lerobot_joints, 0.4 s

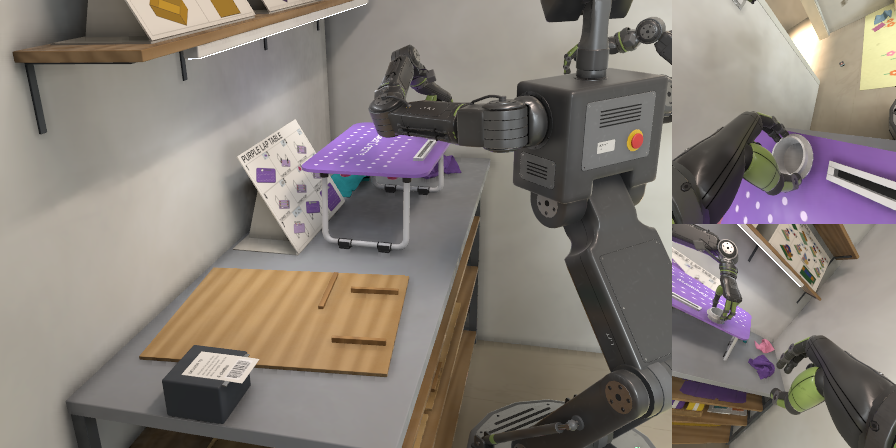R joints -20 76 57 124 101 -63 0, 397 -338 383, 41 23 -88, 77 43 47, 31, tips 15 24 124, 24 69 125, 6 69 125, -10 40 66, -21 39 59. L joints 85 20 -66 67 100 -80 -47, 560 23 263, 8 0 -100, 2 100 0, 59, tips 15 -11 124, 24 -84 126, 6 -84 125, -10 -43 56, -22 -42 51. Torso joints 408. Base. Camera -1077 1164 742, 84 -41 -36, -46 -89 -5
{"right_j1.pos": -19.7, "right_j2.pos": 76.4, "right_j3.pos": 57.0, "right_j4.pos": 124.0, "right_j5.pos": 100.8, "right_j6.pos": -62.6, "right_j7.pos": -0.5, "right_grip.pos": 32, "right_thumb_x.pos": 14.9, "right_thumb_y.pos": 23.7, "right_thumb_z.pos": 124.0, "right_index_x.pos": 23.8, "right_index_y.pos": 69.2, "right_index_z.pos": 125.4, "right_middle_x.pos": 6.4, "right_middle_y.pos": 69.4, "right_middle_z.pos": 125.2, "right_ring_x.pos": -9.8, "right_ring_y.pos": 39.9, "right_ring_z.pos": 65.8, "right_little_x.pos": -21.2, "right_little_y.pos": 38.8, "right_little_z.pos": 59.3, "left_j1.pos": 85.4, "left_j2.pos": 19.5, "left_j3.pos": -65.8, "left_j4.pos": 66.7, "left_j5.pos": 100.0, "left_j6.pos": -79.8, "left_j7.pos": -47.0, "left_grip.pos": 61, "left_thumb_x.pos": 15.3, "left_thumb_y.pos": -10.5, "left_thumb_z.pos": 124.5, "left_index_x.pos": 23.7, "left_index_y.pos": -84.0, "left_index_z.pos": 125.6, "left_middle_x.pos": 5.9, "left_middle_y.pos": -84.2, "left_middle_z.pos": 125.1, "left_ring_x.pos": -9.8, "left_ring_y.pos": -43.1, "left_ring_z.pos": 56.2, "left_little_x.pos": -21.9, "left_little_y.pos": -42.3, "left_little_z.pos": 50.9, "t1.pos": 408.1, "forward.pos": 0.0, "left.pos": 0.0, "turn_left.pos": 0.0}

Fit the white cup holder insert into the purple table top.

{"right_j1.pos": -19.7, "right_j2.pos": 76.3, "right_j3.pos": 57.0, "right_j4.pos": 124.0, "right_j5.pos": 100.8, "right_j6.pos": -62.6, "right_j7.pos": -0.5, "right_grip.pos": 32, "right_thumb_x.pos": 15.0, "right_thumb_y.pos": 23.9, "right_thumb_z.pos": 124.0, "right_index_x.pos": 23.8, "right_index_y.pos": 69.1, "right_index_z.pos": 125.4, "right_middle_x.pos": 6.4, "right_middle_y.pos": 69.4, "right_middle_z.pos": 125.3, "right_ring_x.pos": -9.8, "right_ring_y.pos": 39.8, "right_ring_z.pos": 65.8, "right_little_x.pos": -20.9, "right_little_y.pos": 38.8, "right_little_z.pos": 59.3, "left_j1.pos": 85.3, "left_j2.pos": 17.9, "left_j3.pos": -65.7, "left_j4.pos": 62.8, "left_j5.pos": 101.1, "left_j6.pos": -81.5, "left_j7.pos": -48.2, "left_grip.pos": 46, "left_thumb_x.pos": 16.1, "left_thumb_y.pos": -26.6, "left_thumb_z.pos": 123.2, "left_index_x.pos": 22.9, "left_index_y.pos": -75.8, "left_index_z.pos": 125.3, "left_middle_x.pos": 5.9, "left_middle_y.pos": -77.1, "left_middle_z.pos": 124.1, "left_ring_x.pos": -10.0, "left_ring_y.pos": -42.9, "left_ring_z.pos": 56.1, "left_little_x.pos": -21.6, "left_little_y.pos": -42.3, "left_little_z.pos": 50.8, "t1.pos": 408.1, "forward.pos": 0.0, "left.pos": 0.0, "turn_left.pos": 0.0}
